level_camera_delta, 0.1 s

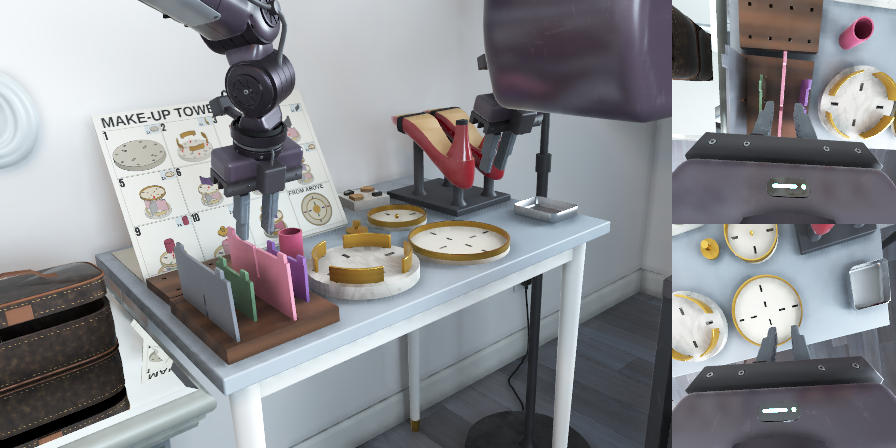R 252 237 986, -15 94 31, 90 0 44, 20. L -126 257 777, -16 95 27, 81 -3 58, 28. Base. Camera 389, -2 32 95, 100 6 0

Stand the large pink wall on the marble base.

R500500500 L500526500502500498500 B500500500
